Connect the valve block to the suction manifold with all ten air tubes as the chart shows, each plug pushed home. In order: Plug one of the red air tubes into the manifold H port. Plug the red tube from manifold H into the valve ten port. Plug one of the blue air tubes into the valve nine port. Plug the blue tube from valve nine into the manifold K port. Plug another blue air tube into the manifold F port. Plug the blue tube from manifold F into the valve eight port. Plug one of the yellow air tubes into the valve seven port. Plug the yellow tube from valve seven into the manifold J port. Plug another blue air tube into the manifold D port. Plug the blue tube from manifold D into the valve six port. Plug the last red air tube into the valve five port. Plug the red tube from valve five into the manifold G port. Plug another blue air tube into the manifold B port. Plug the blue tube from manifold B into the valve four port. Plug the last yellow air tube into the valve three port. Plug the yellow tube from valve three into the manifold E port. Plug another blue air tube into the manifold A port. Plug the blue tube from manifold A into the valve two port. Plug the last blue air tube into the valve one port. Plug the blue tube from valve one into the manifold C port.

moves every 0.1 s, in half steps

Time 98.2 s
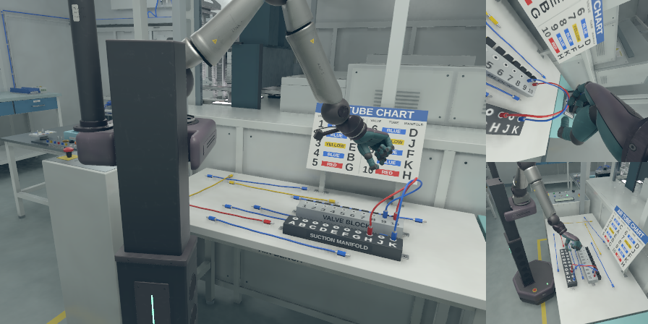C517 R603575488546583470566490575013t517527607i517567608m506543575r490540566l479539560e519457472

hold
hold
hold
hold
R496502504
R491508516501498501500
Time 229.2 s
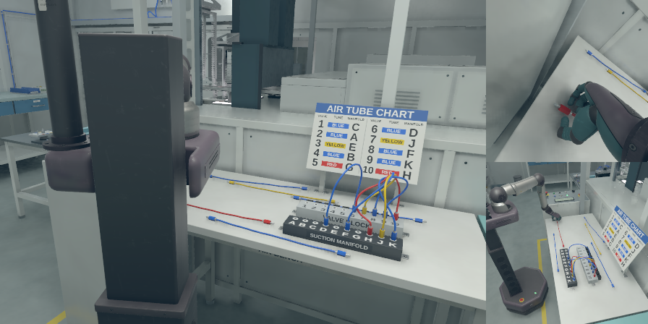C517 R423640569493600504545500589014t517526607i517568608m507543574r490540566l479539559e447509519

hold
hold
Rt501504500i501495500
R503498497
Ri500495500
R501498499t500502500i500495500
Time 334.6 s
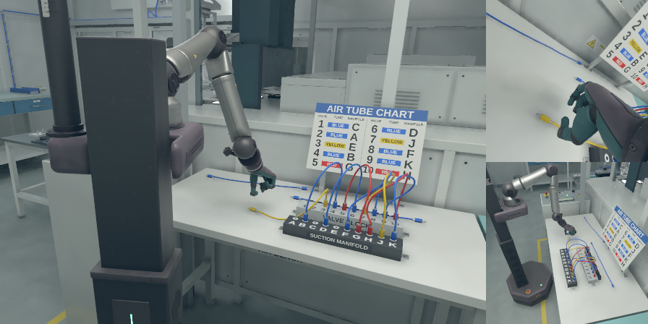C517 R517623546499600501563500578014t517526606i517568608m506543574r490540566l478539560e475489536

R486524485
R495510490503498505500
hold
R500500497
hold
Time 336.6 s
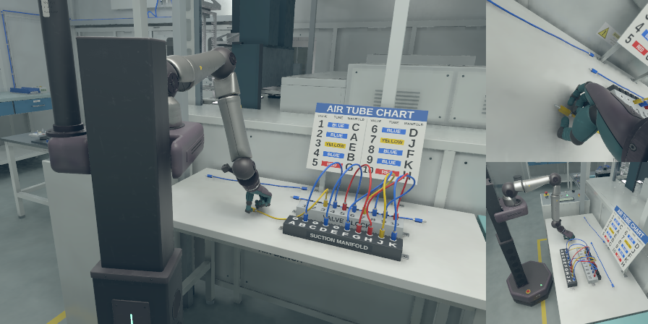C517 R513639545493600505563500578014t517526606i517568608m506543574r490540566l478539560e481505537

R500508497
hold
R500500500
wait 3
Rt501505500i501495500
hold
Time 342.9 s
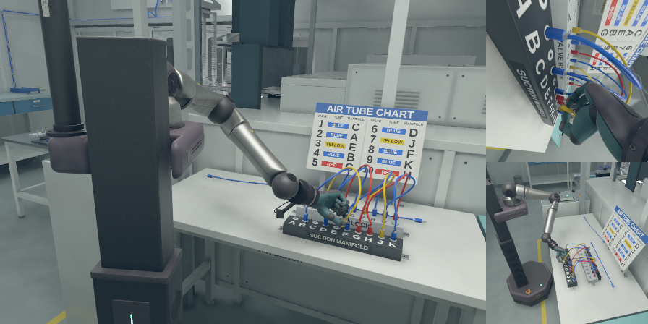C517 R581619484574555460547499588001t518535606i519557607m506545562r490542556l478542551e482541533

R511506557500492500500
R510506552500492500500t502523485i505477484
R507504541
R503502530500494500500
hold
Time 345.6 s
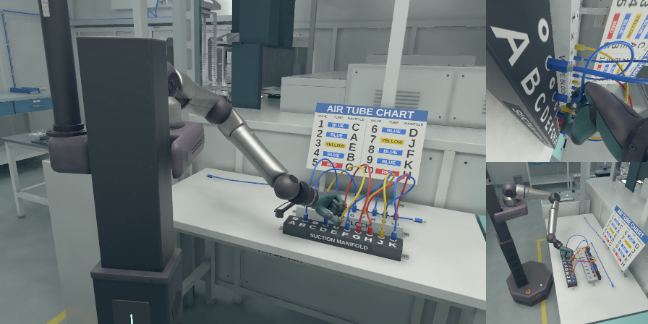C517 R582624496573559465543500590000t516536605i519557608m506545562r490543556l478542551e479542534

R483500501510500519500
R480502501508500521500
R480502501508500521500t505523484i505476482
R480504501507500519500
R484506500502500507500
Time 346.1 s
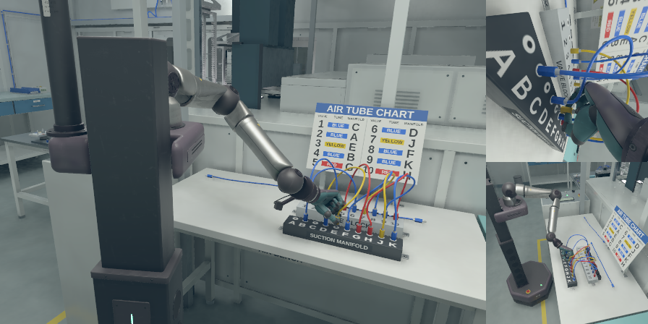C517 R580624497565570470543499590000t514536606i518558609m506545562r490543556l478542551e485534534

R489508498497500497500t507524484i506475481
R490508496495500493500
hold
hold
hold
hold
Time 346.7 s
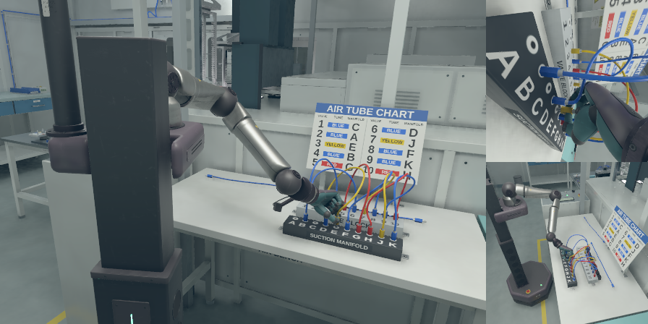C517 R580624497567567468543499590000t513537606i518558609m506545562r490543556l478542551e483535534

R490510496501500496500
R491512495508500485500
R490516494511500478500
R491516495514500472500
R491514495513500477500
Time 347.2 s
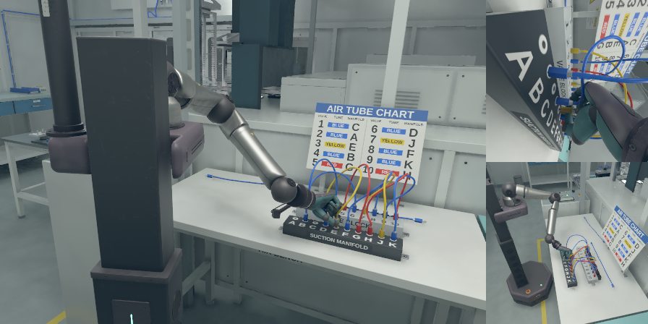C517 R579625496573562471543491590000t513537606i518558609m506545562r490543556l478542551e481542533

R494516495510500485500
R495520496
R494520498498498499500
R494520498493498496500
R491520498489500491500
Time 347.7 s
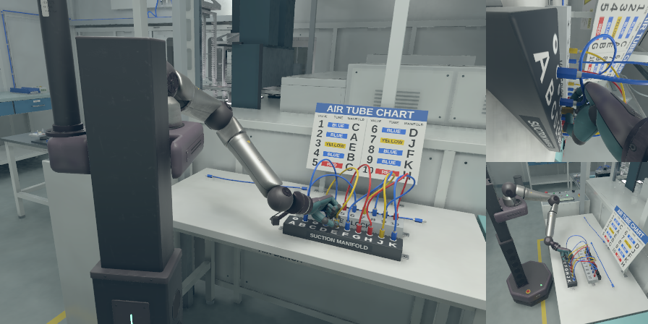C517 R580627496579556474541483590000t512537606i518557609m506545562r490543556l478542551e480547532

R490520496496500486500
R488520495503500487500e496526489
R490520494511500494500
R494520492513500503500
R495522493509500508500
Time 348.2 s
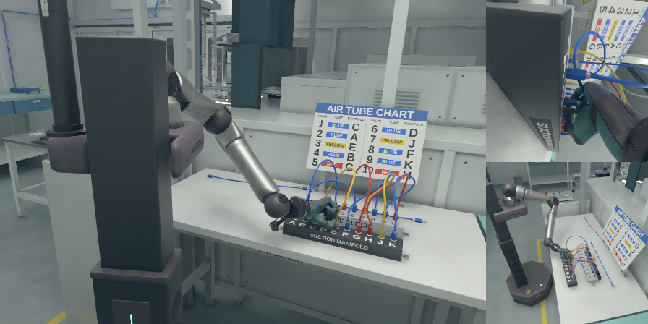C517 R579627496582551476540477589000t510538605i518557609m506545562r490543556l478542551e479549531

R494522495498500509500
R494522498492500506500
hold
hold
hold
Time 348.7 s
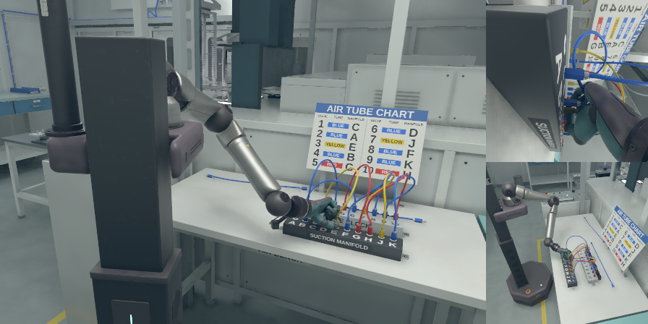C517 R579628496581554475541479589000t510538604i518557609m506545562r490543556l478542551e480548531

R497504497
R495506496
R495502496
R495498496
hold
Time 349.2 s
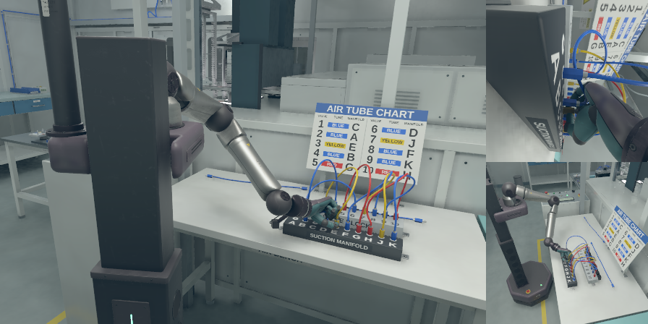C517 R580628496580554475541480589000t511538605i518557609m506545562r490543556l478542551e480547531

R494498498
hold
hold
R494500498498498499500
R494502498t508516490i504482487m500499503r500499502l500499501
Rt507503497i501495495m500498507r500497504l501499503
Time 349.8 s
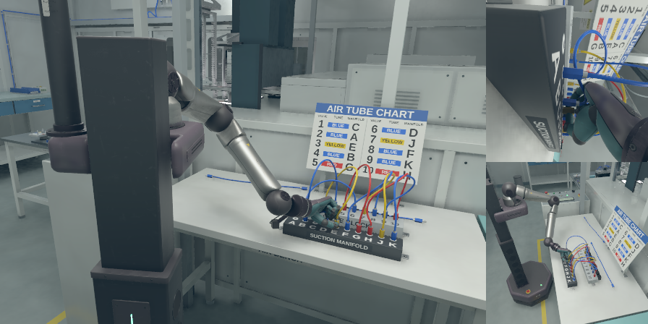C517 R579627496581554475541480589000t511537605i518557609m506544564r490542557l478541551e480548531

R494504498t505493502i499506498m500501508r500498508l501498507
Rt506492503i499508499m500500509r500499508l500499505
R494500498t504492503i499507499r500500506l500499503
R492494501t502496500r500500504l500500502
R486488501t503497499i500501500r499500503
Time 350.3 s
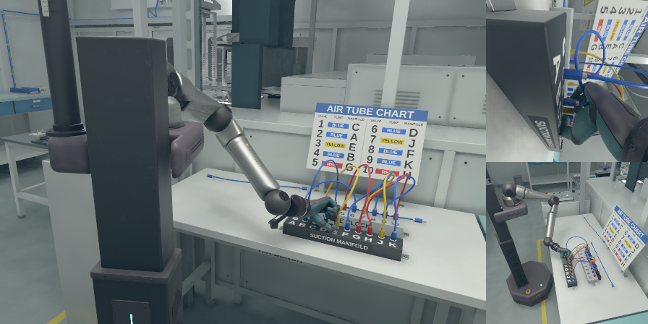C517 R578627496581554475540481589011t517529607i517566607m506544574r490540567l479539558e479548532

R479482500i500499500l500500502
R474478493t501500500r500500499
R471480475500498500500t499501500
R472486456500496500500
R472490438500494500500i500499501
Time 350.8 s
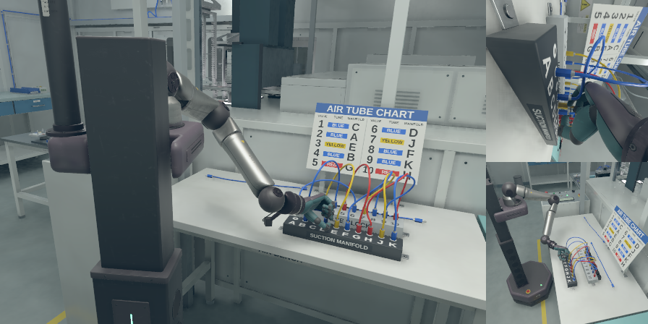C517 R573624492581554476539481590011t518529606i517565607m506544574r490540566l478539559e477546533

R473490428500492500500e524524479
R474490429500490500500e545512473
R477492435500490500500e558502471
R483496450i501497499e552496474
R490496469501494498500i500499499e538496481
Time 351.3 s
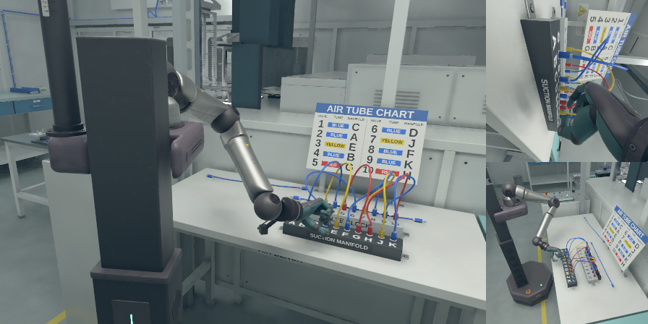C517 R568622480582554481534481592010t518529606i518564608m506544574r490540566l478539559e486548528

R493496483e523496489
hold
Ri500501500
R498500499
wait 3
Rt499497500i499503500
hold
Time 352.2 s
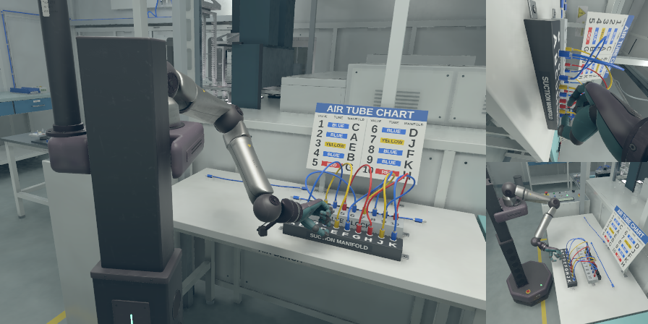C517 R568622478583554482533480592011t518529606i517566608m506544574r490540566l478539559e488548527

Ri500502500
Rt500499500
R497492500500502503500
R496478502500506506500
R496450507502512510500
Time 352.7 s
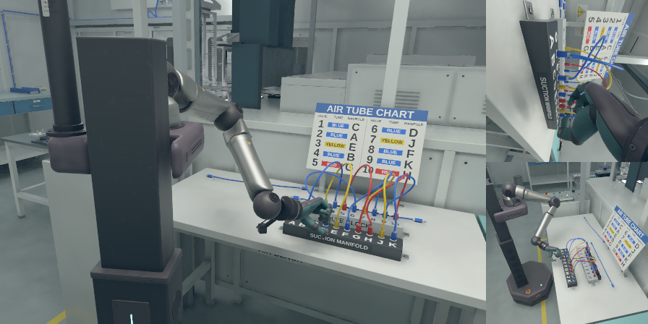C517 R567620479581555481535481592014t517526606i517568608m506544574r490540566l478539559e488546528

R494416513504520517500
R490386520506528524500
R484366524506532529500
R478360528507532528500
R468362539507524525500
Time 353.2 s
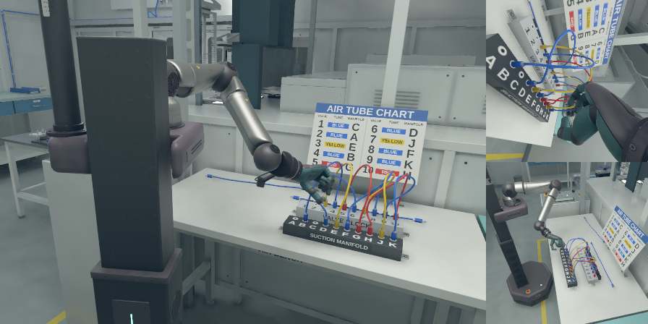C517 R564595484565569469555485582014t517526606i517568608m506544574r490540566l478539559e483515537

R457378555506516521500
R447398576507506517500
R435422595508500515500e388364492
R426442608508496515500e380386485
R421462617508494515500e382404479
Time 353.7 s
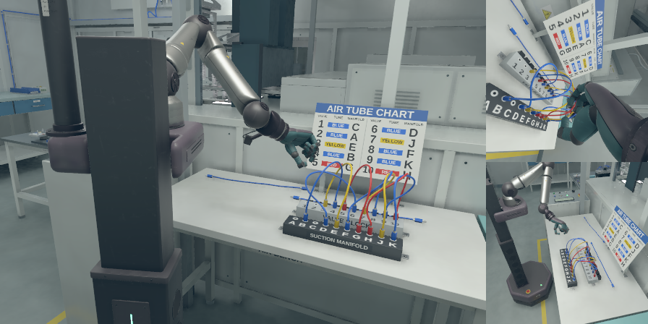C517 R551577503555579471559488580014t517526606i517568608m506544574r490540566l478539559e463481537

R420476621510494516500e393418473
R420490624510494516500e405432469
R419496626510494516500e416448469
R419504626510492516500e429458472
R419508626511492518500e442466475
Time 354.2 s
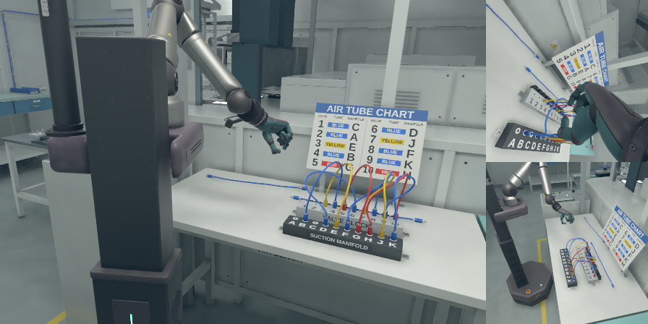C517 R533576530546586479557490582014t517526606i517568608m506544574r490540566l478539559e442467531

R419514626510492519500e455476479
R420518627510492519500
R422520625508492518500
R420524624508492518500
R421528623507492519500
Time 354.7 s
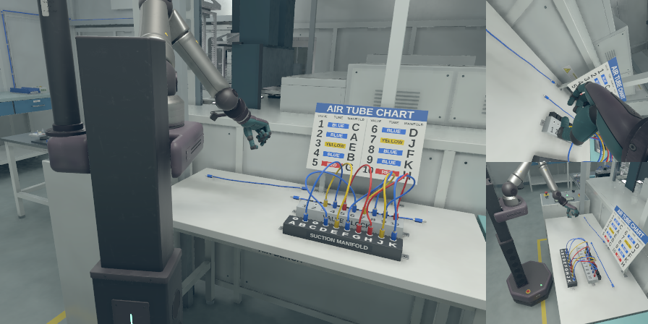C517 R516580558535593487553492584014t517526606i517568608m506544574r490540566l478539559e434464528

R421532623507492519500
R424534622507492519500
R423538621507492519500
R423540621507492519500
R423544621507492519500
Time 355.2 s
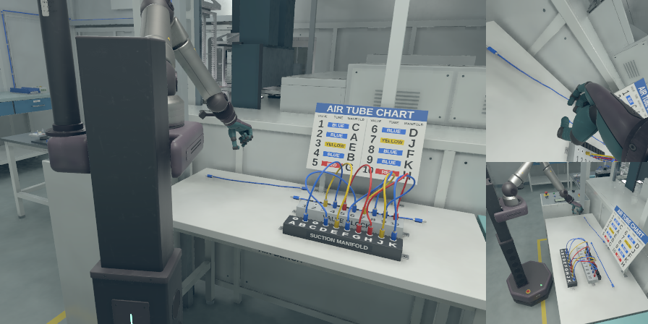C517 R498589585522597493549496587014t517526606i517568608m506544574r490540566l478539559e434468530

R424546620507492519500
R425550618507492519500
R427554617507492519500
R428558615507492519500
R429564614507490519500
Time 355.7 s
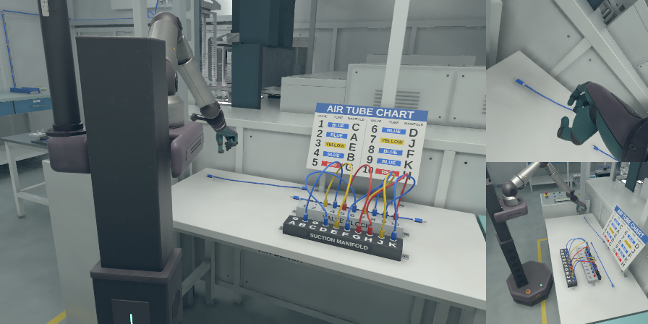C517 R481601611508600497545499590014t517526606i517568608m506544574r490540566l478539559e439479537

R430570609505490518500
R436578603507492517500
R441584594505494515500
R450588578504494514500
R460586561504494511500
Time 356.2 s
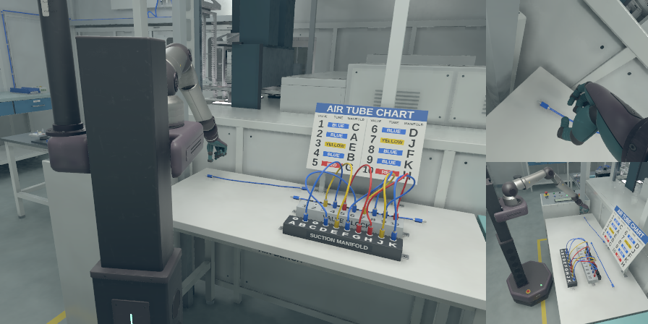C517 R468618632496600500539502592014t517526606i517568608m506544574r490540566l478539559e445502544

R471574541503496508500
R483556525
R492534512
hold
R500504500
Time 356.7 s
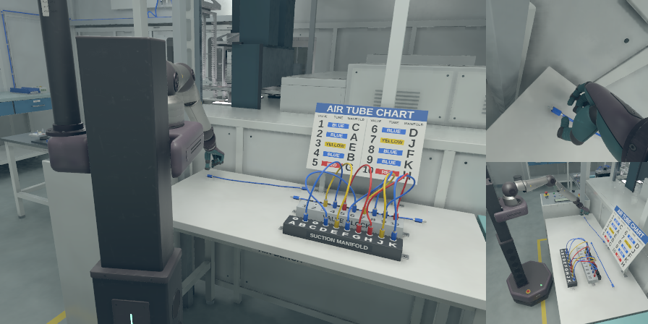C517 R464628637494600501538502592014t517526606i517568608m506544574r490540566l478539559e447517545

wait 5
R503498497
hold
hold
R503510500502500501500
R503522503503500503500
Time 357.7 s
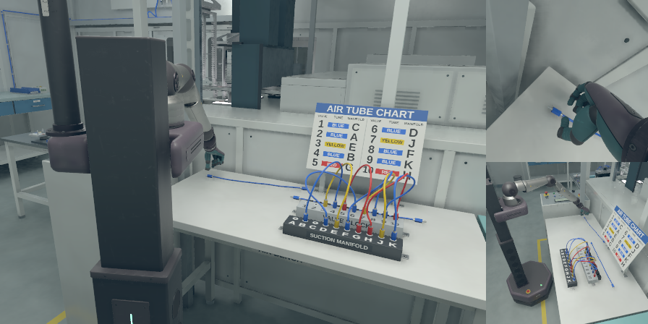C517 R465629637494600501538501592014t517526606i517568608m506544574r490540566l478539559e447518545

R503540505505502504500
R502550507505502504500
R502548504
R500538500
R501524498
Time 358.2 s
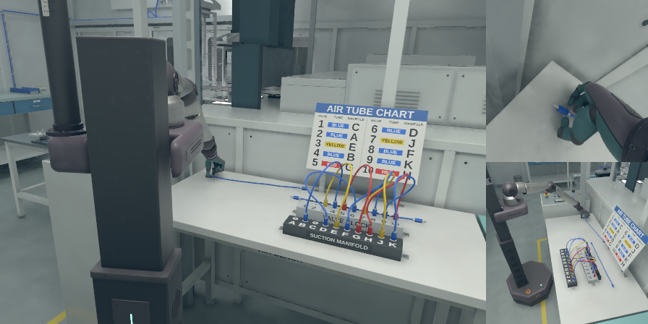C517 R465638639492600503539500592014t517526606i517568608m506544574r490540566l478539559e449529544

R500514497
hold
hold
hold
R501498498t500505500i500495500
R503498497
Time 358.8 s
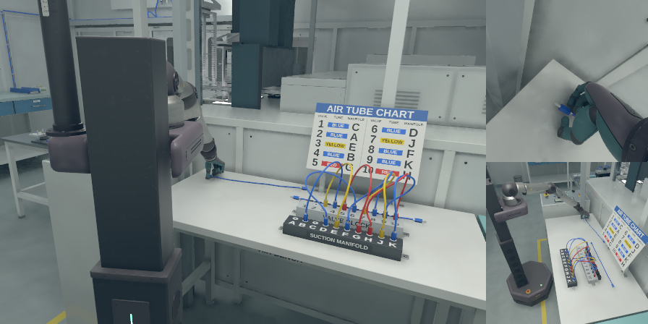C517 R465640639492600503539500592011t517528606i517565608m506544574r490540566l478539559e449532543

Ri500495500
R500498497i501495500
R498498499i501495500
Rt501502500i501495500
Rt500503500i500495500
Rt501503499i501496498m500500499
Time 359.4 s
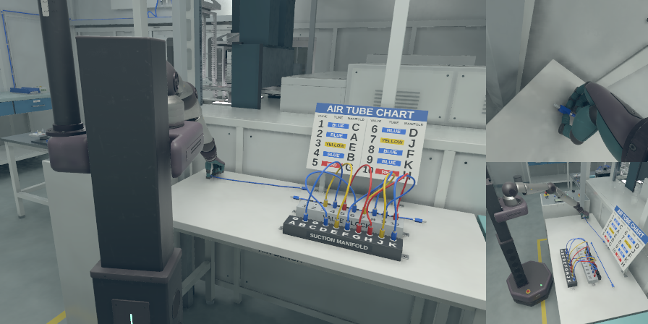C517 R465640639492600503539500592004t517532607i518558609m506544574r490540566l478539559e449532543

R503496497t501512494i502488492m500500497r500500497l501500498
R503490497t503521487i504481485
R503476497t503523485i505480485m500500497r500500497l501500497
R501464498t503523486i505479486m500500497r500500497
R500460497i505478485m500500497r500500497l501500498
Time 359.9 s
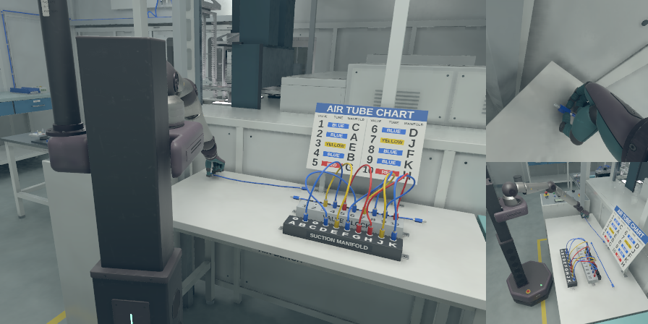C517 R465637639492600504539500592001t518535605i519557607m507544570r490540563l479539556e449528544

R500464497m500500497r500500497l500500498
R500476497m500500497r500500497l500500498
hold
Rt503523485i505478483m500500497r500501497l500501498
hold
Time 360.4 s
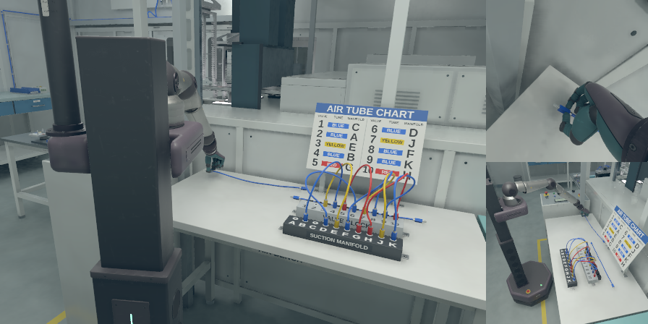C517 R465633639492600503539500592000t518535606i518557608m507544566r490540559l479540554e449523545

Rm500500497l500501498
hold
R504490495m500501498r499501499l500501499
R505482494500498500500
R511464488500496500500
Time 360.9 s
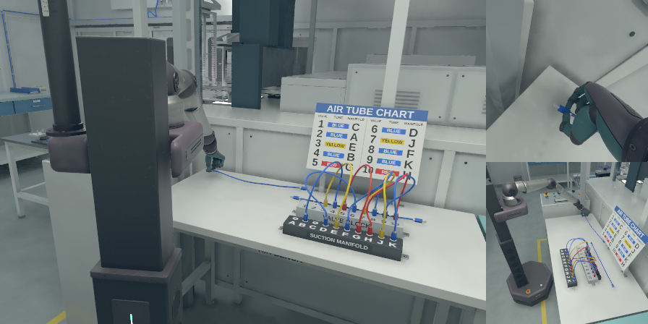C517 R465632639492600503539500592001t518535606i519557608m507545563r490541557l478541551e449521545

R517448480500494500500r500502499
R528422474500492497500
R535400467500490497500
R544382459498486496500
R548370452497484497500
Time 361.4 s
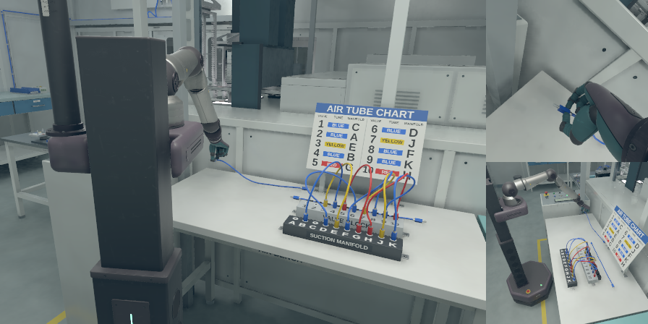C517 R471615633493600503533499594001t518535606i519557608m507545562r490543556l478542551e456501543

R555364447497484497500
R557362444498484499500
R560364441498484499500
R563368438497482497500
R568372435498482496500
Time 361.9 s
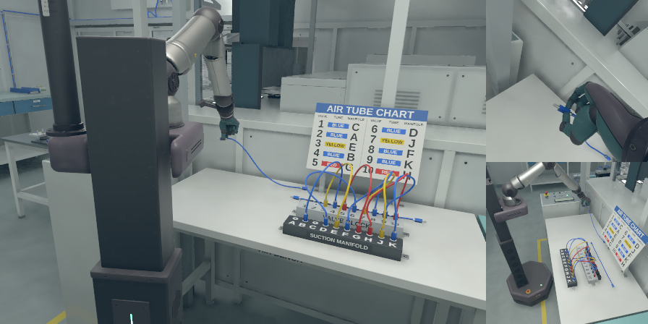C517 R483586622495600502522499598001t518535606i519557608m507545562r490543556l478542551e473473530

R571374432498482496500
R576378429498484496500
R578380427498484499500
R579388426498484499500
R575396427498484499500e568462392
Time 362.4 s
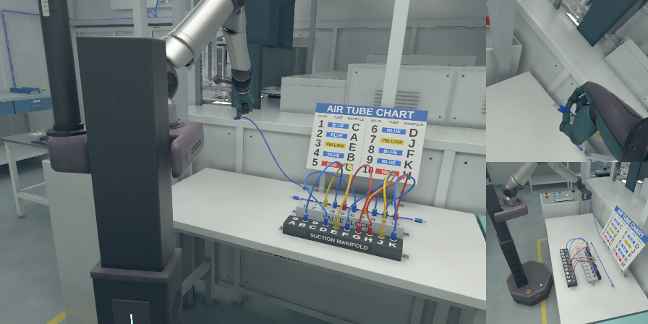C517 R499561607498600501509499600001t518535606i519557608m507545562r490543556l478542551e489457508

R568406435500486497500
R557416444498488499500
R545424457498492499500
R529428470498494499500
R516430482t503522485i505478481
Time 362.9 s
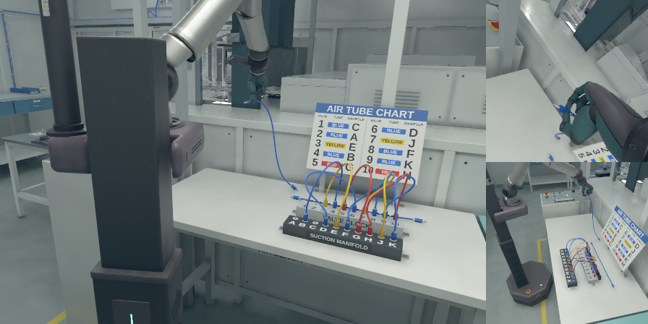C517 R510544597500600500502500600001t518535606i519557609m507545562r490543556l478542551e496451491

R506434490
R499438492
R492440491
R480450483
R471466475
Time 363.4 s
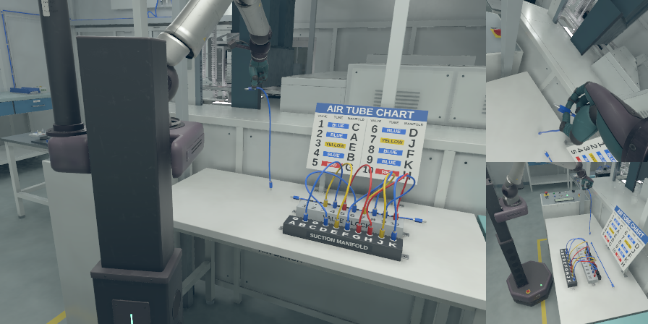C517 R510530594500600500501500600001t518535606i519557608m507545562r490543556l478542551e493446486

R459482464
R452492455
R441496446
R429498438
R425498434
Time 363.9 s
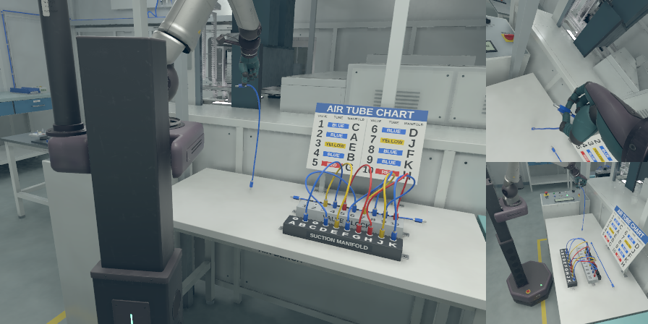C517 R500527585500600500501500600001t518535606i519557608m507545562r490543556l478542551e485439478

R420500430
R422500428
R422500428
R426500432
R431502436
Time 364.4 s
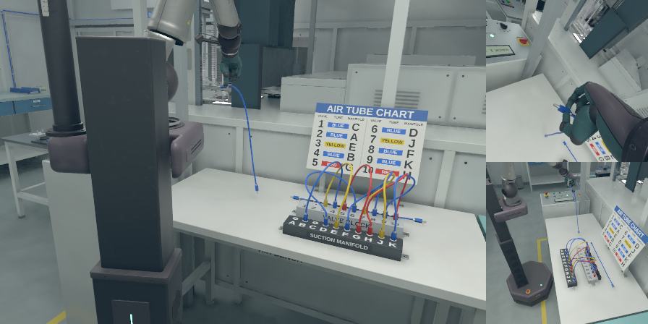C517 R483527570500600500501500600001t518535606i519557608m507545562r490543556l478542551e471431467

R443514444
R456530448498500499500
R480554453500500494500
R503576454499502492500
R531598453499504486500
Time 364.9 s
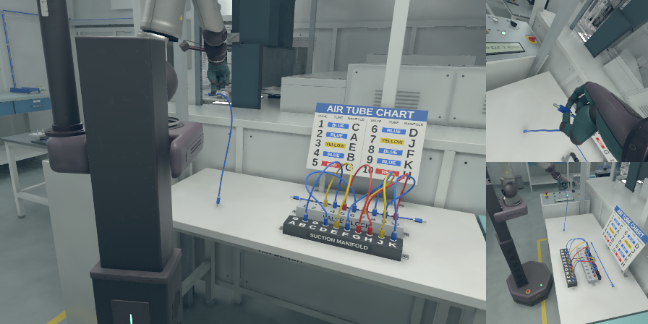C517 R475535559503600500501500600001t518535606i519557608m507545562r490543556l478542551e464429463

R554610451500504482500
R573612447500506476500
R588606442500508470500
R599596436498510466500t502522486i505477481
R606588431498510463500
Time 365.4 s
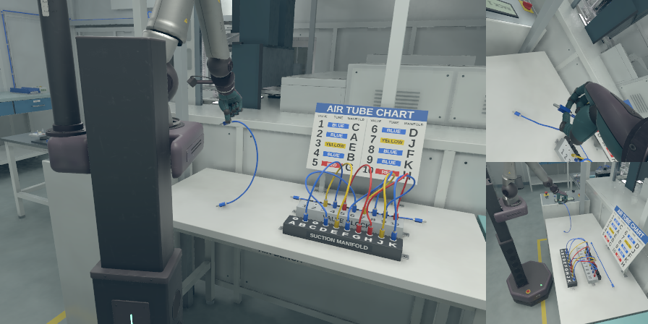C517 R491559548520598499506500600001t518535606i519557608m507545562r490543556l478542551e470432476

R610584429496512462500
R614582428495512461500
R617580427493514459500
R616578426494516458500
R616580426493518457500
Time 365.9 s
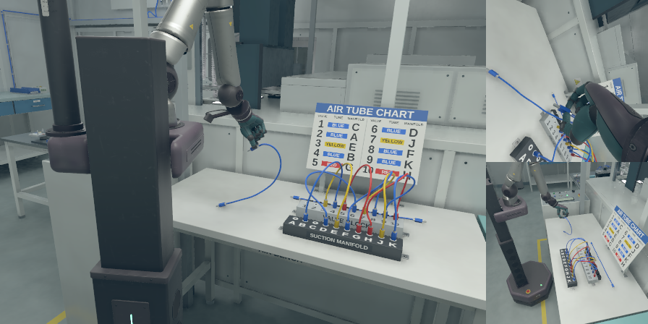C517 R516576533546589493515500599001t518535606i519557609m507545562r490543556l478542551e480443495

R613582426492518458500
R610588429490520460500e578624590
R606592431490522460500e576640583
R597600436489522461500e567654578
R587606441488522463500e557664569
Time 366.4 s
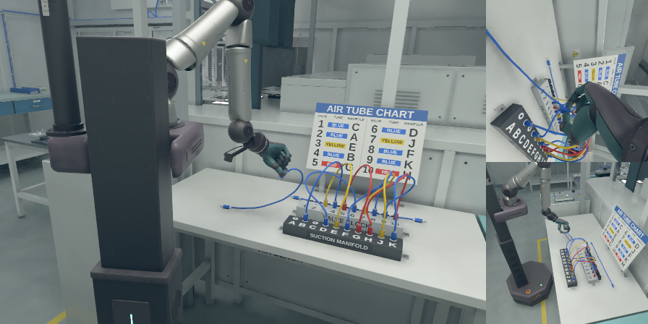C517 R540595518567571479529500596001t517535606i519557609m507545562r490543556l478542551e495469514

R573608450488520468500
R557606460491520474500
R539594471493516481500
R524576481496512486500
R512554489
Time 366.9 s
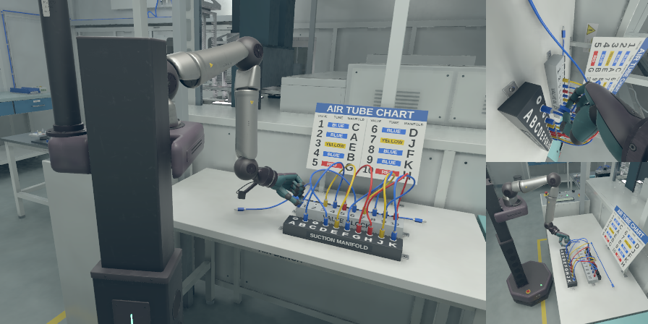C517 R552615510575556466541500591001t517535606i519557609m507545562r490543556l478542551e502499523

R505534494
R501518496t502521487i505477479
hold
hold
hold
